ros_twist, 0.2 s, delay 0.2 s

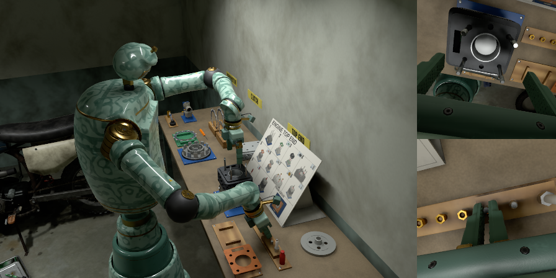R 536 -246 37, 37 9 -93, 27 -96 1, 8. L 437 7 234, 1 1 -100, 27 -96 -1, 110. Base. Camera 380 -1330 976, -3 89 -45, 100 0 -6

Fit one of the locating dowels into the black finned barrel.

right_twist: {linear: {x: 0.000, y: 0.000, z: 0.000}, angular: {x: 0.00, y: 0.00, z: 0.00}}
right_gripper: {position: 0.000}
left_twist: {linear: {x: 0.012, y: 0.043, z: 0.007}, angular: {x: 0.00, y: 0.00, z: 0.52}}
left_gripper: {position: 0.110}
cmd_vel: {linear: {x: 0.000, y: 0.000}, angular: {z: 0.00}}
